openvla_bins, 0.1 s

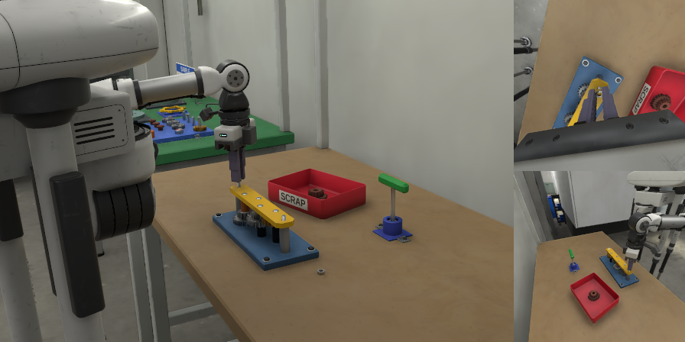R -42 9 1351, 5 95 30, 42 -29 86, 12. Base. Camera 1340, -5 -95 -30

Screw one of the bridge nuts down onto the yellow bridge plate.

128 131 129 128 128 128 0 128 128 128
